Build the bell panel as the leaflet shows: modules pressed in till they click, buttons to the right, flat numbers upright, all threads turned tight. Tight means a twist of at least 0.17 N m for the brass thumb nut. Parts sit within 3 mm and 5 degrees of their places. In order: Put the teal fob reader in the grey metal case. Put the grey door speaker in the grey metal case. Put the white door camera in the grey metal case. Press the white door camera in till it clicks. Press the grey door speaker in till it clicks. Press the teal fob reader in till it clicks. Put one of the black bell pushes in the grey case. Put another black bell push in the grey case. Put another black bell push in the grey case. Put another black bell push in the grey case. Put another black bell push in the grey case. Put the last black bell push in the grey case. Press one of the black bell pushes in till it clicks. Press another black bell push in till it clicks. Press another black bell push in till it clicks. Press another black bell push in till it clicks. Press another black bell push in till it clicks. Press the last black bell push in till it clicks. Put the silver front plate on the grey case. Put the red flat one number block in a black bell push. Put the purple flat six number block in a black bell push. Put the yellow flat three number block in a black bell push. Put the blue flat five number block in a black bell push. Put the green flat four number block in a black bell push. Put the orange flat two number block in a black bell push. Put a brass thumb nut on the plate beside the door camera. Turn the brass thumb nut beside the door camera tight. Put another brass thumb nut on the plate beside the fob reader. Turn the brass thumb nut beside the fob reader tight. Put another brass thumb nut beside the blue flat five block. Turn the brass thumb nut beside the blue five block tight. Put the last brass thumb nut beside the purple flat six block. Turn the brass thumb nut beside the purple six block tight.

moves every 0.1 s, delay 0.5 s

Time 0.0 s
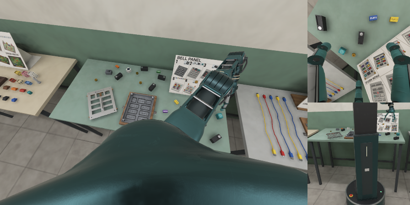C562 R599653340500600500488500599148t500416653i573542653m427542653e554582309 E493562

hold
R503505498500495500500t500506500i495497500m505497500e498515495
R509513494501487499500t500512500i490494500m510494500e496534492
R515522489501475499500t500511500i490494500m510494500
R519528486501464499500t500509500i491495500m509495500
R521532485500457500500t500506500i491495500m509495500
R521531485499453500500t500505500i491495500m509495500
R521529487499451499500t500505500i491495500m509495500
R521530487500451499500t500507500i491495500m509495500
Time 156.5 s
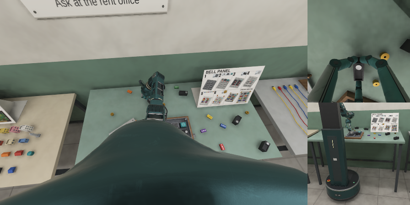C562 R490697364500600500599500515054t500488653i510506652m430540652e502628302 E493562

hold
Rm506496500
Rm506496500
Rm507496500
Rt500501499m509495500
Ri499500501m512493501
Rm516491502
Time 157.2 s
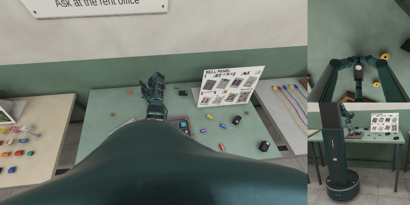C562 R490697364500600500599500515051t500488653i511506652m434538653e502628301 E493562

Ri498499500m520488502
hold
hold
R500490500t500501500i499499499
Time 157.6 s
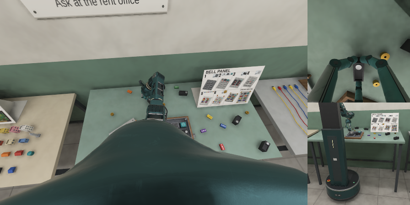C562 R490697364500600500599500515050t500487653i511506652m435537651e502628301 E493562

R500478499t500502500i498499498
R502464498500502500500t500504500i498499497
R505457494500506500500t500505499i497498496
R517463482499514500500t500505498i496498496
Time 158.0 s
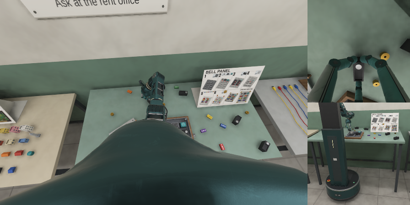C562 R490697364500600500599500515050t500487653i511506654m437537651e502628301 E493562

R529475469498522499500t500505496i495497497
R537487460498527499500
R539493457498529499500
R540498456499532500500
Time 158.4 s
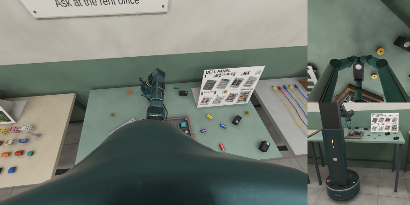C562 R490687363500600500599500513050t500487654i511507652m437537651e503630300 E493562

R539499457499533500500
R538500456500534500500
R538500457500535500500
R538500457500536500500
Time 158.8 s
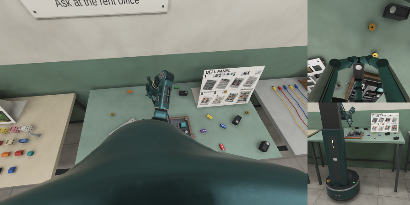C562 R502677350500600499598499482049t500488652i511506651m437537651e506637288 E493562

R538500457500535500500
R538500457500535500500
R538500457499535500500
R538500458499535499500
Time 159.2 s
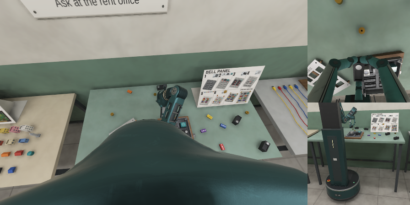C562 R518676332499600499579500439049t500488652i511506651m437537651e508645269 E493562

R538501458499534499500
R538503457499533499500
R538505457498532498500
R535508461497528497500
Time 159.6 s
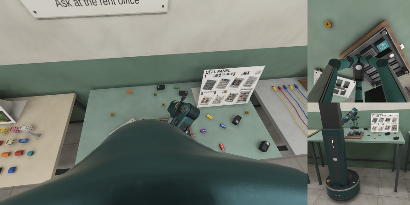C562 R534676314497600501539502408049t500488652i511506651m437537651e504648254 E493562

R530510467497523497500
R521513478498517498500
R512515488500511499500
R505510496500505500500
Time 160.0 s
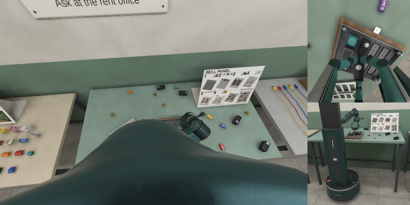C562 R549677296497600502491502400049t500488652i511506651m437537651e499648247 E493562

R501504499
hold
hold
hold
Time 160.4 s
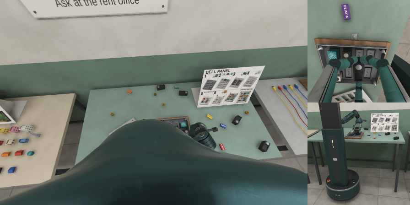C562 R560681285500600500461500408049t500488652i511506651m437537651e496648246 E493562

hold
hold
R499506500502501499500
R498513501503501498500
R498519500
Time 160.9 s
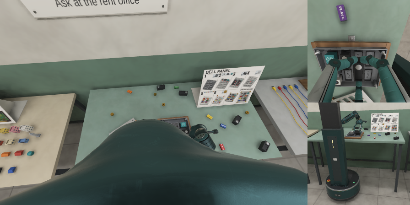C562 R560683284500600500459500409049t500488652i511506651m437537651e496648246 E493562

R499520500501500500500
R500516500
R500511500
R500508500
R499506500
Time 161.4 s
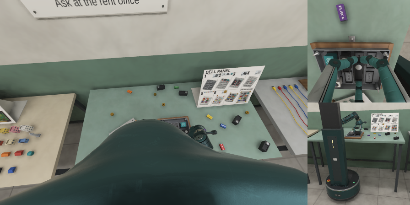C562 R560686284501600503458503409049t500488652i511506651m437537651e493648245 E493562

R500503500
R500501500
hold
hold
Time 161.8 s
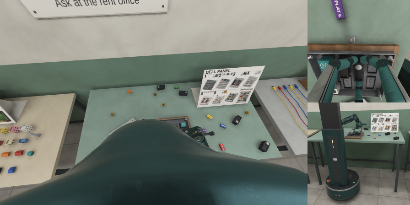C562 R560693284501600503458503409049t500488652i511506651m437537651e491648244 E493562

hold
Rt500496501i503502500m496502501
Rt500495502i504503500m497502502
Rt500494502i506503500
Rt500497501i503502500m496502500
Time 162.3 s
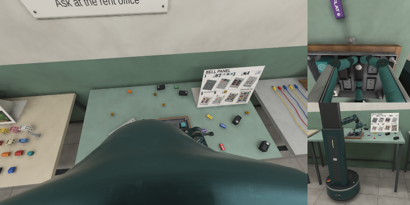C562 R560694284501600503458503409049t500488652i511506651m437537651e491648244 E493562

Rt500501499i499500500m497501499
Rt500503499i497498501
Rt500503499
hold
Rm500500501
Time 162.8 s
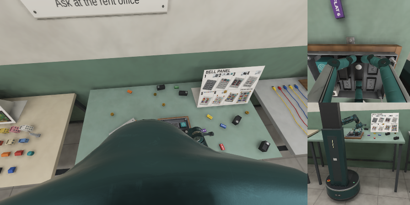C562 R560694284501600503458503409057t500483654i514508651m433539653e491648244 E493562

Rt500501500
hold
hold
R500498500
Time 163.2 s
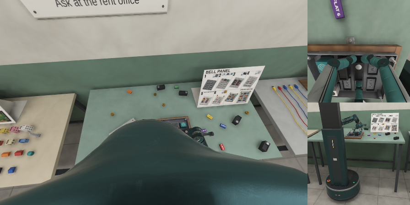C562 R560694284501600503458503409057t500485653i513507652m430540652e491648244 E493562

R501496500
R501490500
R502484500
R509477501
R521474502
R537480504499499500500
R550489505
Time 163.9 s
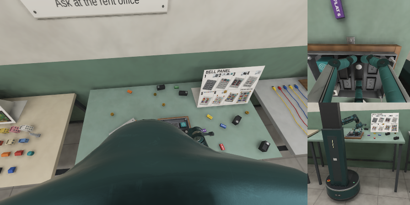C562 R560693284501600503458503409056t500486653i513507652m430540653e491648244 E493562

R557496506499498501500
R558500506499498501500
R557502506499498500500
R555503506499498499500
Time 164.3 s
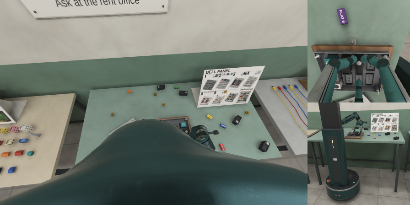C562 R564685285502600503458504409056t500486653i513507652m431540653e497648246 E493562

R553503505499498499500
R550503505
R540503504500499500500
R527502503
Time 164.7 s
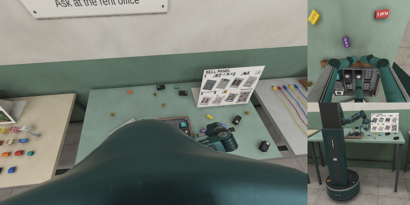C562 R586682287500600502461502408056t500486653i513507652m431540653e519646252 E493562

R513501501500500499500
hold
R499500500
hold
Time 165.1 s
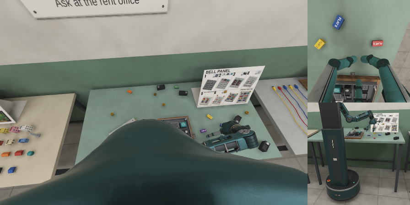C562 R608683289500600500463500407056t500486653i513507652m431540653e539638257 E493562

hold
B498500506
B495500518
B491500532
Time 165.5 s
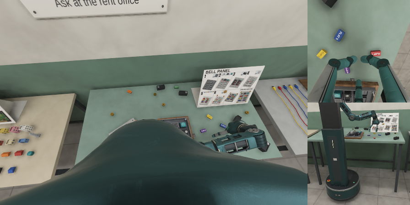C562 R616684289500600500463500407056t500486653i513507652m431540653e545633258 E493562

R499499500 B488499545
B485499555
R499500501 B482499564
B480499571
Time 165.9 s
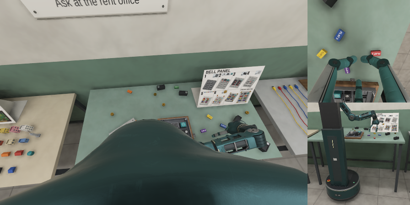C562 R616684289500600500463500407056t500486653i513507652m431540653e545634258 E493562

B478498577
B477498580
B477498580
B478498578
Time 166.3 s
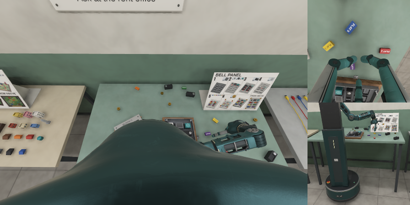C562 R616684290500600500463500407056t500486653i513507652m431540653e545634258 E493562

B479498574
B480499568
B483499560
B486499550
